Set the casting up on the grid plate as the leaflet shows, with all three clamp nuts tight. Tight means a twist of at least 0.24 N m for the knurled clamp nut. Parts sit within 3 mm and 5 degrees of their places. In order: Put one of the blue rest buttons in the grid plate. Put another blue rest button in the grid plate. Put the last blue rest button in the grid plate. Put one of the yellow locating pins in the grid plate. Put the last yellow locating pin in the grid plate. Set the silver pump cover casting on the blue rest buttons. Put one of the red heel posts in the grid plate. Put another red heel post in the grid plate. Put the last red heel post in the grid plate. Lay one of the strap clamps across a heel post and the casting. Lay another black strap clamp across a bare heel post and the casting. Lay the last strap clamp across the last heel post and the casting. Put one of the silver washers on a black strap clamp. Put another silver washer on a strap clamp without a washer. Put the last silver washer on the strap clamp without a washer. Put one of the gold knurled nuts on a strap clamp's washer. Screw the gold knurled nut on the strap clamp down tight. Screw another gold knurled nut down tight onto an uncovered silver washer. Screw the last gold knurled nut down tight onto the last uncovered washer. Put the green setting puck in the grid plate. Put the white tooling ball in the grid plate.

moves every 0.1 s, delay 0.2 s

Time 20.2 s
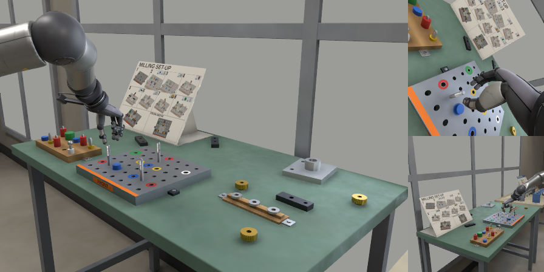C516 R431577515500600500551500586029t513518604i520560606m505560605r492534553e435506426

R451493562500499500500e476489570
R450497562r500500501e472495569
R450499562e467500567
R451500561e464505564
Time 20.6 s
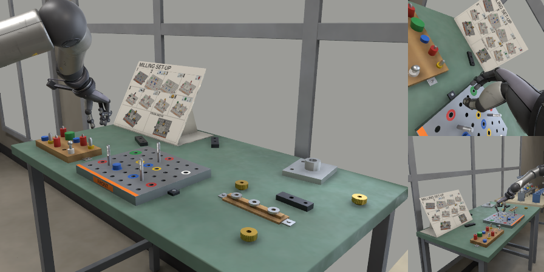C516 R417574534500600500550500586030t513518604i520560606m505560605r492534555e429501447

R450501561
R451506561
R452513560
R456526554
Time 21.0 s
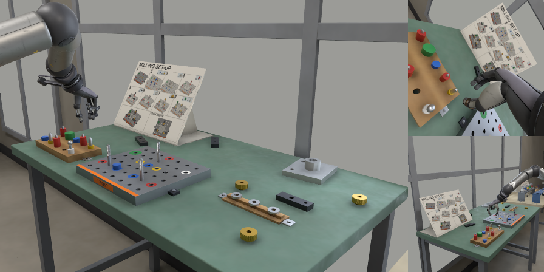C516 R402574553500600499550501587030t513518604i520560606m505560605r492534555e417503467

R463540545
R473548532
R484547519
R493536508
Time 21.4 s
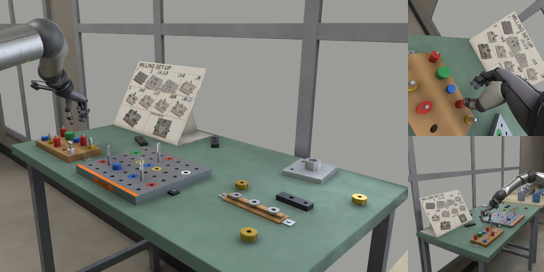C516 R389586570500600499550501587030t513518604i520560606m505560605r492534555e403513482

R498522502
hold
hold
hold
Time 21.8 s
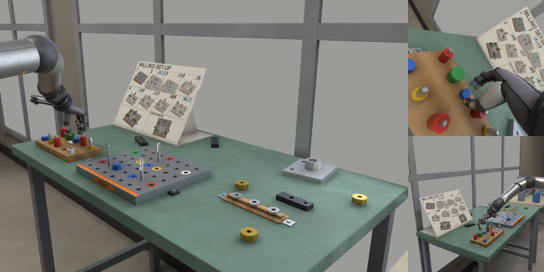C516 R388594571500600500550500587030t513518604i520560606m505560605r492534555e400520485

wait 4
R500499499
hold
hold
hold
R499507499i500499500
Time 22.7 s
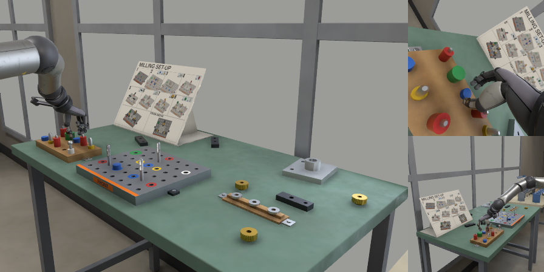C516 R389594571500600500550500587030t513518604i520560606m505560605r492534555e400520485

R499513499t500505499i500497499m500498499
R498514499t500503500i500496500m500497500
Rt500504500i500495500m500495500
Rt500503500
Rt500503500i500495500m500495500
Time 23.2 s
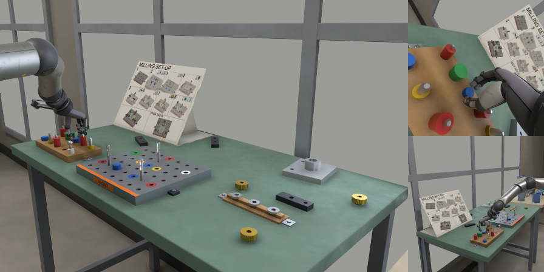C516 R388597571500600500550500587024t513521604i520557605m505558605r492534555e399522485

Rt500503500i500495500m500495500
Rt500501500i500499500m500499500
Rt501506499i499498499m500498499r500500499
Rt501512497i499496498m500496498r500500497
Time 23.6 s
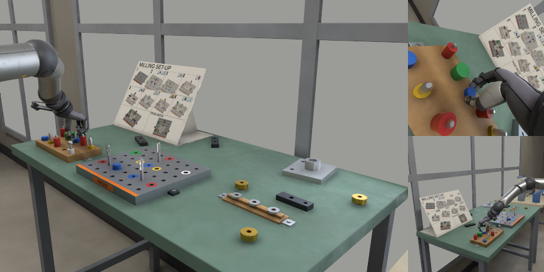C516 R388598571500600500550500587019t513522605i520554606m505554606r492534555e399522485

Rt501514496i499494498m500495498
Rm500495498
Rt501514496i499492498m499493497r500500498
Rr500500498
Rr500500498
hold
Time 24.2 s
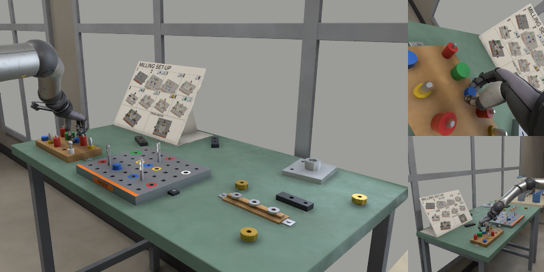C516 R388598571500600500550500587017t513524604i520553605m505554605r492534551e399522485

Rr500500498
hold
R500498499
R500491499r500501498
R500482499
R502469498500501500500
R505459495500503500500
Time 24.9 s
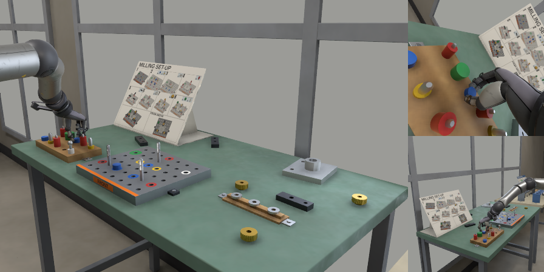C516 R388597571500600500550500587017t513524604i520553605m505554605r492534548e400521485

R517455485500510500500r500501499
R530456474500516500500
R541466465500522500500
R547476460499525500500
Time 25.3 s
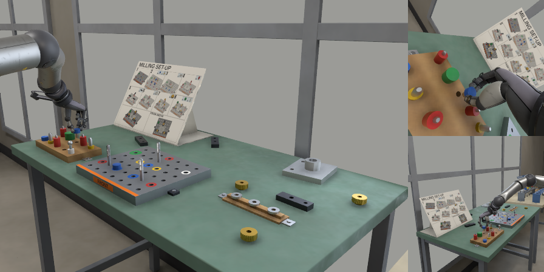C516 R391586568500600500555500584017t513524604i520553605m505554605r492535547e404512481

R549487457499527500500e528484473
R550494457499527500500
R551497457500527499500
R551499457500527499500
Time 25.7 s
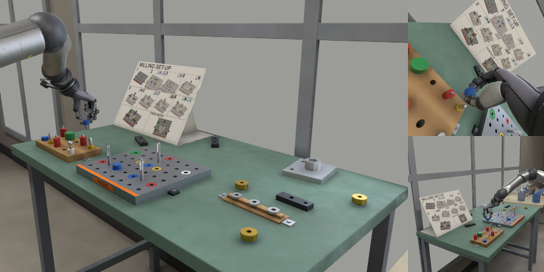C516 R405578556500600500574500567017t513524604i520553605m505554605r492536547e413505473

R551499457500527499500
R550499457499527500500
R550499457499527500500
R550499457499527500500
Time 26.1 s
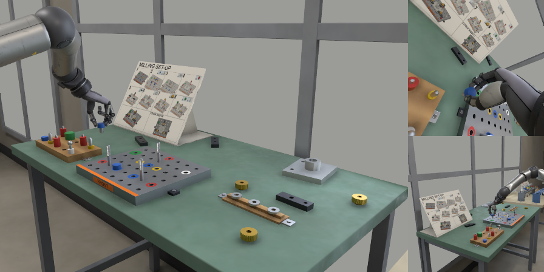C516 R422578543500600500590500543017t513524604i520553605m505554605r492536547e420503465

R550499457500527500500
R550499458500527500500
R550502458500527500500
R550506458499527499500
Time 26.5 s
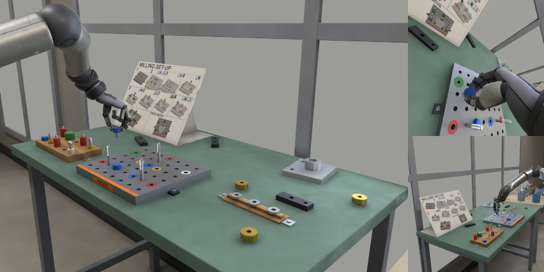C516 R437578530500600500599500515017t513524604i520553605m505554605r492536547e425502456

R548516459499526499500
R544526462499525499500
R532533471500518500500
R519533483500511500500e506521500
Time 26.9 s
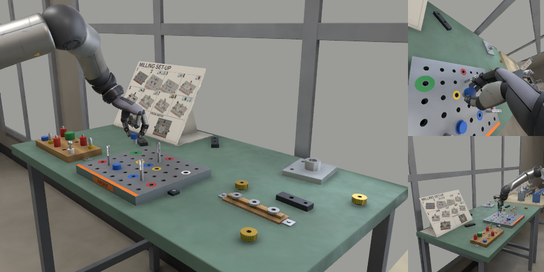C516 R453581517500600500599500486017t513524604i520553605m505554605r492536547e429505451

R508524492
Rt500514496m501494498
hold
hold
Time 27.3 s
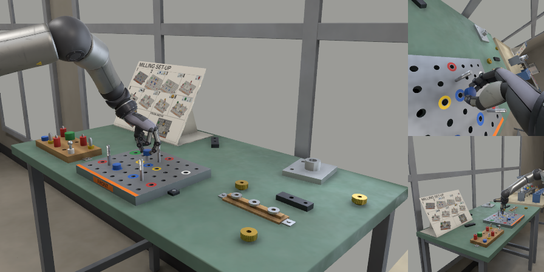C516 R460591511499600499596500474017t513524604i520553605m505554605r492536547e430510451

hold
hold
hold
hold
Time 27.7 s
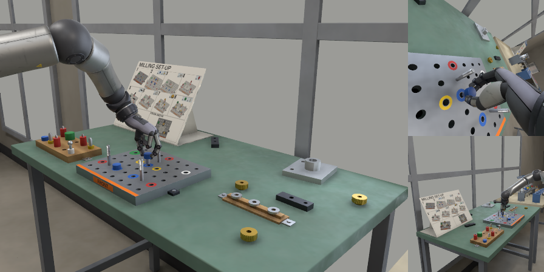C516 R460591511500600499596500474017t511524604i520553605m506554605r492536547e430511451

R498499500
Rt503514496
hold
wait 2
R499500501
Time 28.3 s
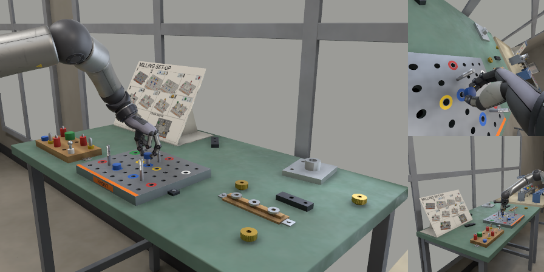C516 R460591511500600499596500474017t512524604i520553605m506554605r492536547e430511451

R499502501
R499504501
R498505501
R498506500
R498506500
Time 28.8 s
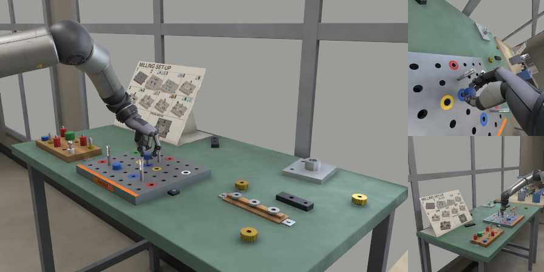C516 R460592511499600499596500474017t512524604i520553605m506554605r492536547e430511452

R499507500
R499507500
R499507500
R498507500
